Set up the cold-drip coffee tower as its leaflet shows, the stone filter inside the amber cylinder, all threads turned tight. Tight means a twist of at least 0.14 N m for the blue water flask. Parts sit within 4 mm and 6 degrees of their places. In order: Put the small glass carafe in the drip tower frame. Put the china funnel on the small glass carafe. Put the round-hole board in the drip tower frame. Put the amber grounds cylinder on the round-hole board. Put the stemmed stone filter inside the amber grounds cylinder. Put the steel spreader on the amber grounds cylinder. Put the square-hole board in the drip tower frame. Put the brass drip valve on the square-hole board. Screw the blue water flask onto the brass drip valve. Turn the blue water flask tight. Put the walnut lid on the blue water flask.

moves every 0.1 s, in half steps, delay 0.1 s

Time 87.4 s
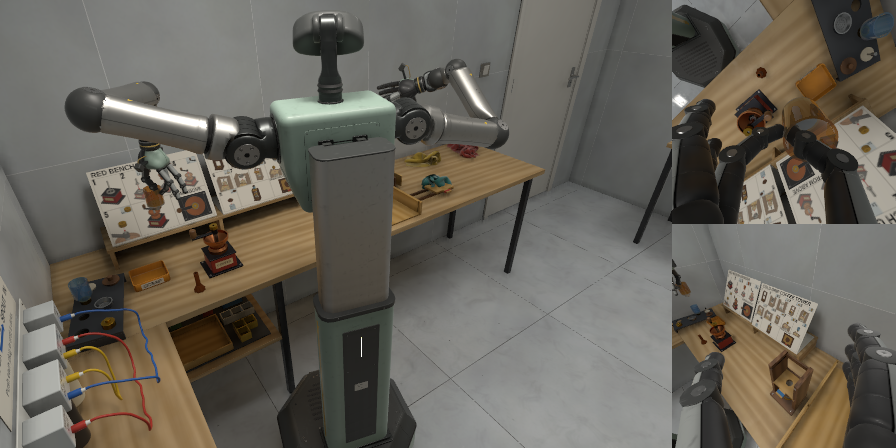C531 R548608658410534525525494597126t500425645i523574647m500574647r477574647e627618578 L357649558493600501402493519000t500509644i523422646m500494646r477423645e362564480

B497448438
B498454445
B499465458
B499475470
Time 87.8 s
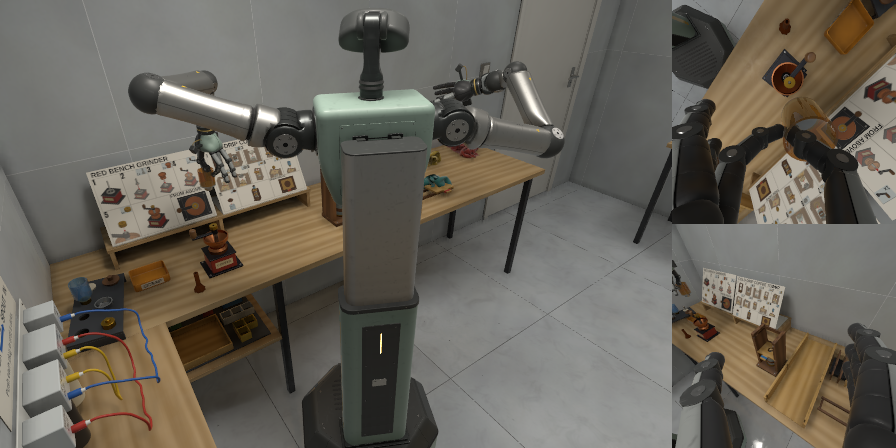C531 R597608652415534541542494591126t500425645i523574647m500574647r477574647e661619557 L390648587493600502407493536000t500509644i523422646m500494646r477423645e382564512

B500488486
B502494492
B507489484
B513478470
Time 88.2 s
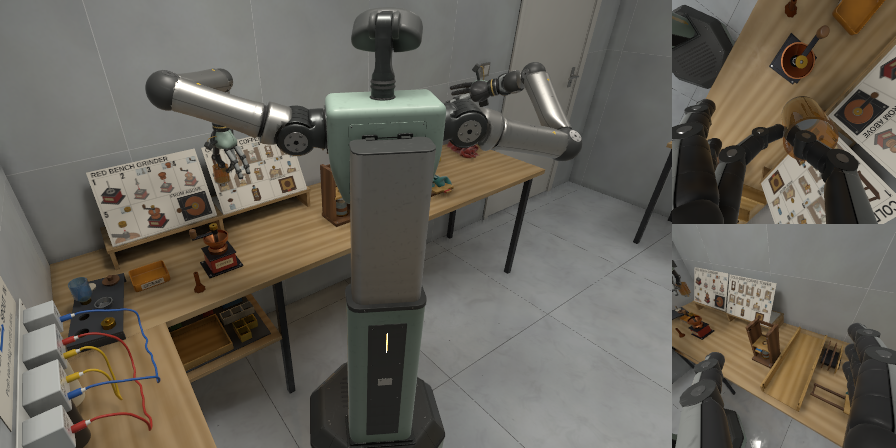C531 R607607648418534545546494588126t500425645i523574647m500574647r477574647e671618550 L398649595494600502409493541000t500509644i523422646m500494646r477423645e389564522

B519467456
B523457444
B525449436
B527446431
